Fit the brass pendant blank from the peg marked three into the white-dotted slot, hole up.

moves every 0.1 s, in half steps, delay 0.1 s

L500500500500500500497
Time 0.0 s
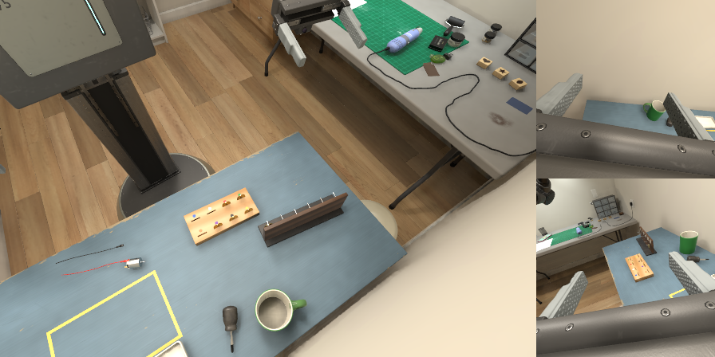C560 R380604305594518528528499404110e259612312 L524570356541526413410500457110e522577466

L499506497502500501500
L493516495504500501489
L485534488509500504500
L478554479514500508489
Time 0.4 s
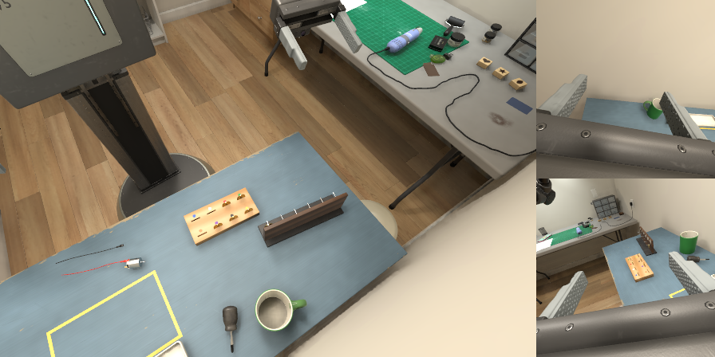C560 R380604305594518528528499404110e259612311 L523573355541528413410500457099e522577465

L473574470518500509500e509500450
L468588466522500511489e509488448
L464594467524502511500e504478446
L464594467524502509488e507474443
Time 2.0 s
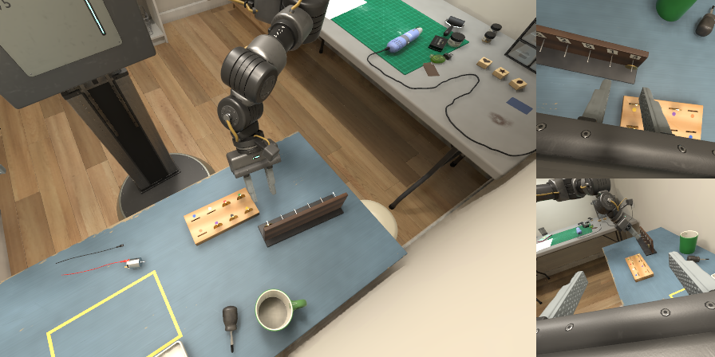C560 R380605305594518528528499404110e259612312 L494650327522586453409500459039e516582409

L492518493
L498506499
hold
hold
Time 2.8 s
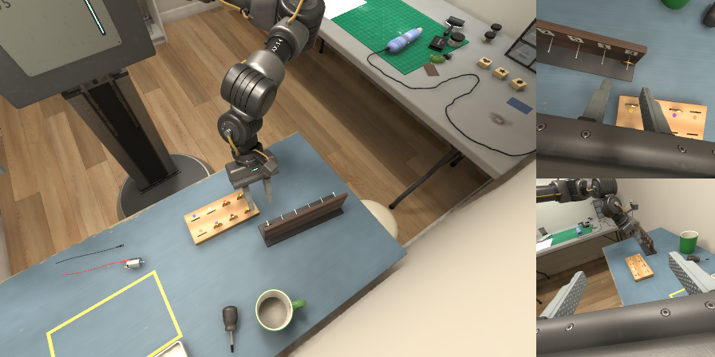C560 R380604305594518528528499404110e259612312 L493655324519589458409500459039e514584404

L518548464529500513500
L519546462527500513500
L514536469522500509500
L510520480513500505500
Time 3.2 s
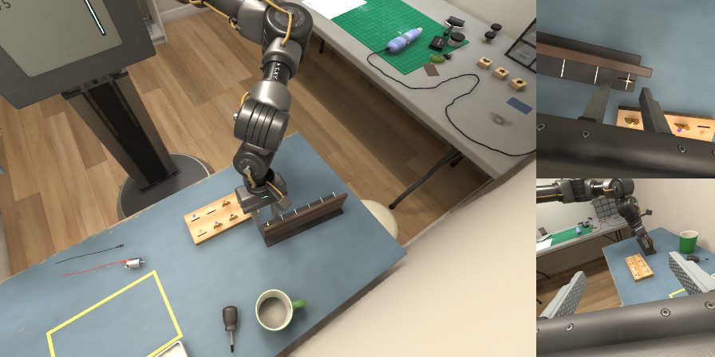C560 R380605305594518528528499404110e259612312 L497665317510597477409500459039e506585392

L505508491506500502500
hold
hold
hold
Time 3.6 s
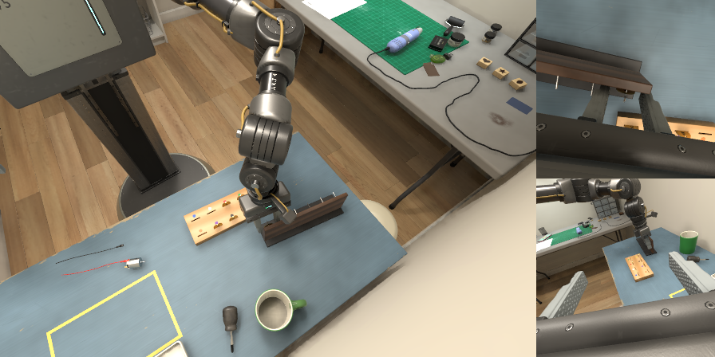C560 R380604305594518528529499404110e259612312 L498667315509598481409500459039e502586386

hold
L500502500500498500493
L500502500
L500502500500500500500
L500500500
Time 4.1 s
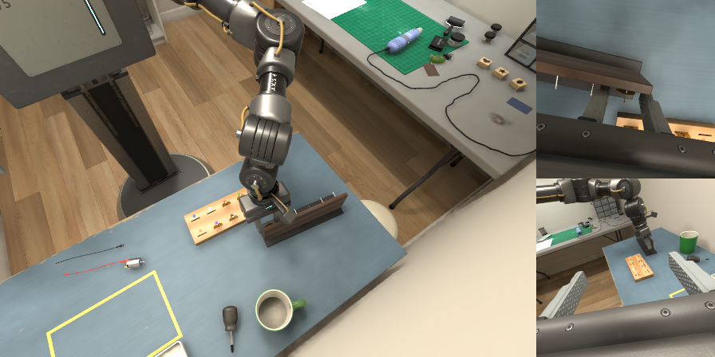C560 R380605305594518528528499404110e259612312 L498667315509598481409500458036e502586386

L500500500500500500468
hold
hold
hold
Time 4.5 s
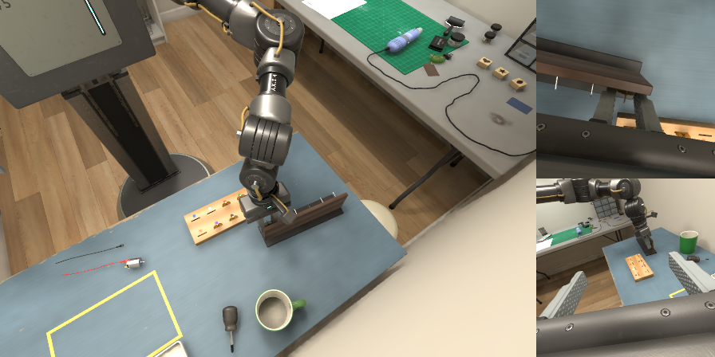C560 R380605305594518528528499404110e259612312 L498667315509598481409500458024e502586385

L499500502
L499498504
L496498509
L494496515e510492513
L489496522e514482514
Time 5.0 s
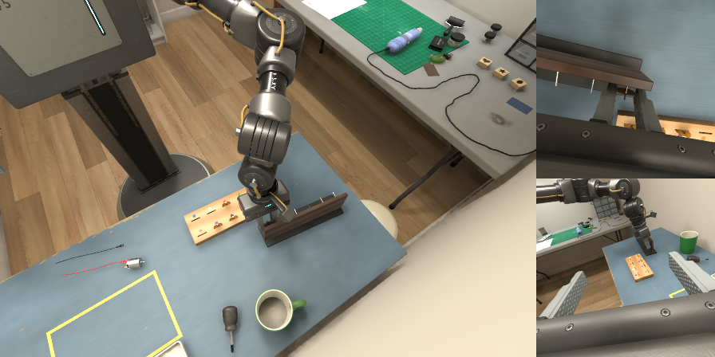C560 R380605305594518528529499404110e259612312 L497667316509598481409500458024e502586386

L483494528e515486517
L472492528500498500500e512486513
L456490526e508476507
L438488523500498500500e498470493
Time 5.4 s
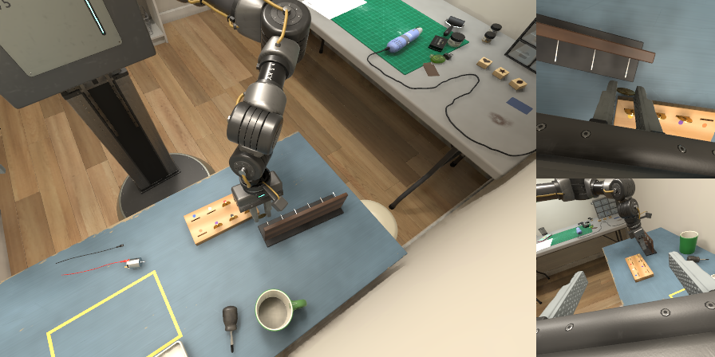C560 R380605305594518528529499404110e259612312 L492665322509598481410500457024e505583389

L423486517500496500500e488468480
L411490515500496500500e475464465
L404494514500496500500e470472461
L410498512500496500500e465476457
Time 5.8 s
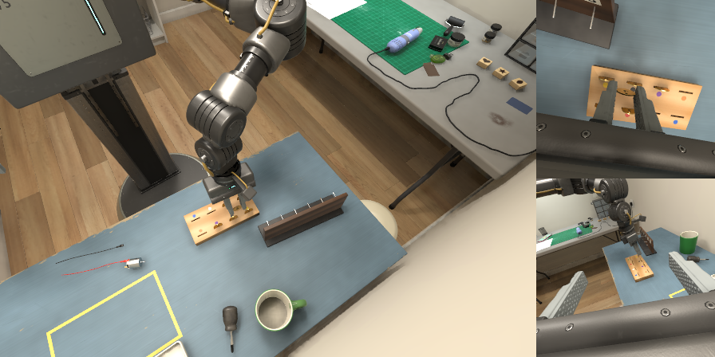C560 R380605305594518528529499404110e259612312 L475663326510597480411500455024e503576386

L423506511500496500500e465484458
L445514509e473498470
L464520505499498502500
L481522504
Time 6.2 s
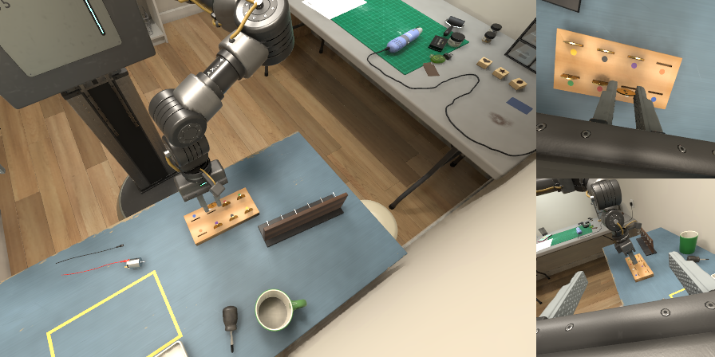C560 R380604305594518528529499404110e259612311 L460665328511597480412500453024e496573377

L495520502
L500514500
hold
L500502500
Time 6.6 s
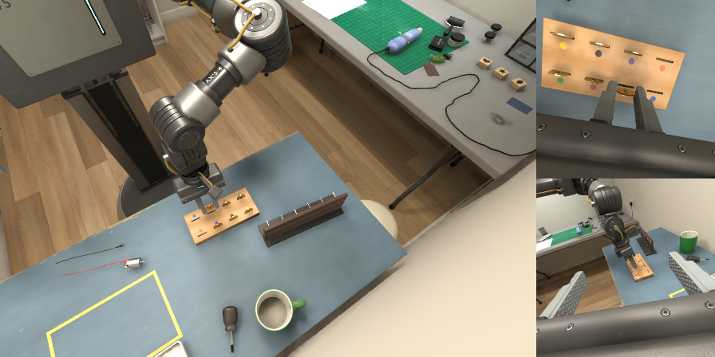C560 R380605305594518528528499404110e259612312 L459669328510597480412500452024e494576376

hold
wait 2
L500502500
L501506498
L499508497501498498500
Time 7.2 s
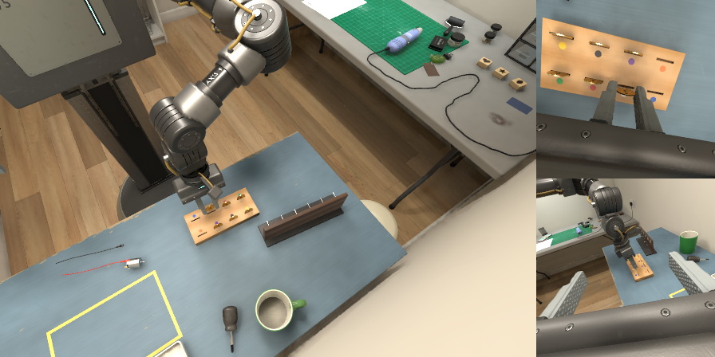C560 R380605305594518528528499404110e259612312 L459669328510597480412500453024e494576376

L498510499
L500510500
L502510501
L502510501
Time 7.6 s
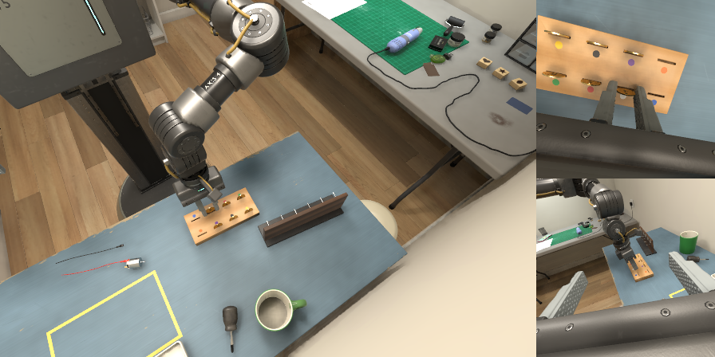C560 R380605305594518528528499404110e259612312 L458671327511597481412500452024e493578375

L500508500
L500506500
hold
hold
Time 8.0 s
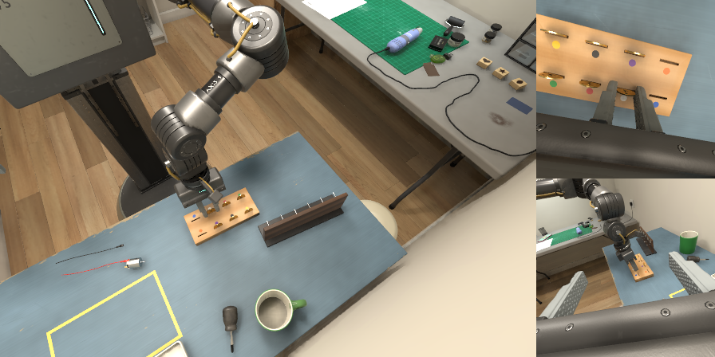C560 R380605305594518528528499404110e259612312 L459673328511597480412500452024e493579375

L500500500500500500510
L500500500500500500509
hold
hold
hold
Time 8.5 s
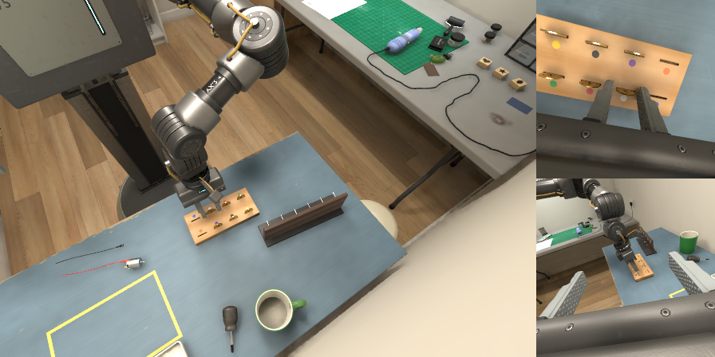C560 R380605305594518528528499404110e259612312 L459673327511597480412500452033e493579375

L499490502
L499478504498500499500
L492458516493500497500
L484442530486502492533e504446501
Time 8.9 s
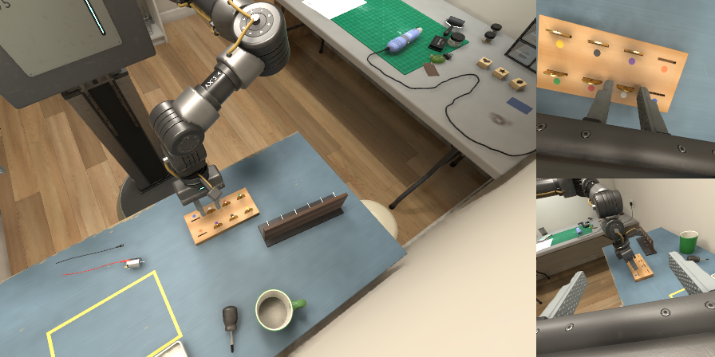C560 R380605305594518528529499404110e259612312 L458670328512597479412500452033e494578376

L473434547478502489500e485414488
L467436558475500486500e466404476
L473450552481500488500e455422472
L483468532488500493500e460452476
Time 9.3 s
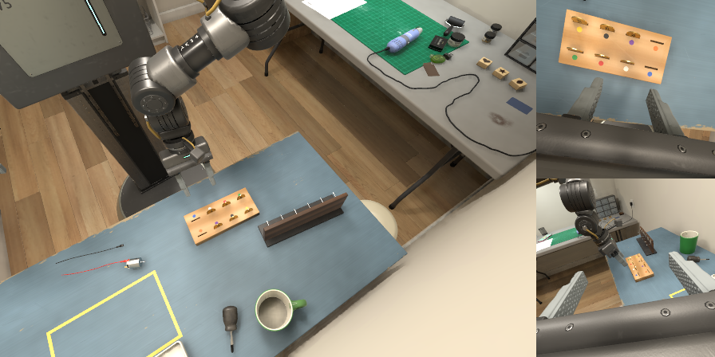C560 R380605305594518528529499404110e259613311 L452656339519591463412499453066e491562374

L494486515493500495500
hold
hold
hold
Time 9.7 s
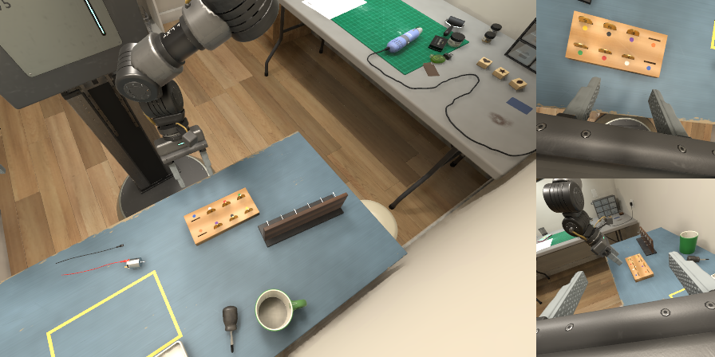C560 R380605305594518528529499404110e259612311 L451653342522589459412500453066e485556370

hold
hold
hold
hold
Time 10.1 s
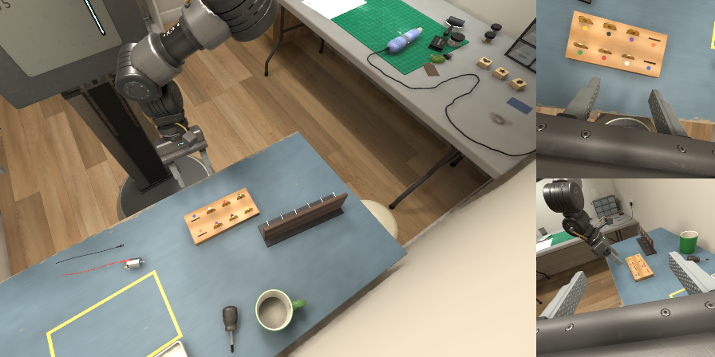C560 R380605305594518528529499404110e259612311 L451653342522589459412500453066e485556370

hold
hold
hold
hold
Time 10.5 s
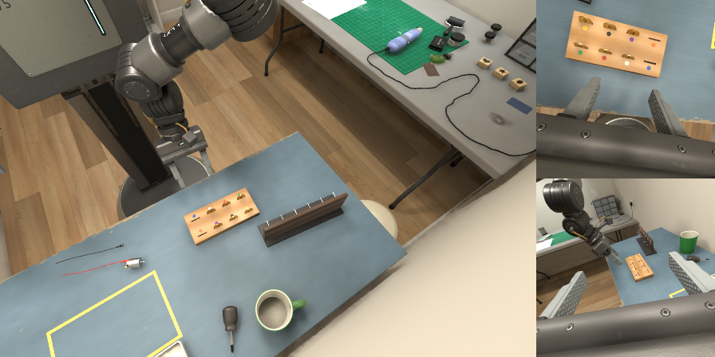C560 R380605305594518528529499404110e259612311 L451653342522589460412500453066e485556370

hold
hold
hold
hold
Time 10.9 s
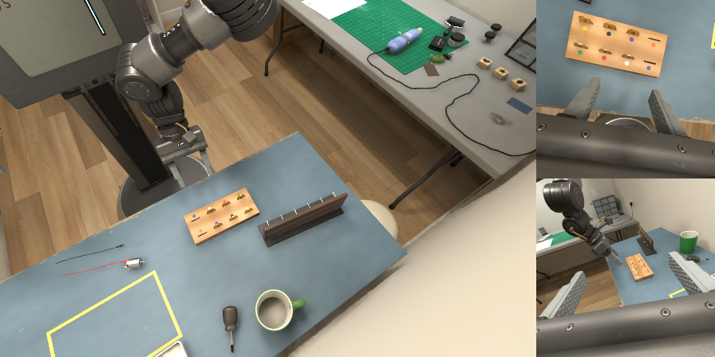C560 R380605305594518528529499404110e259612311 L451653342522589460412500453066e485556370

done
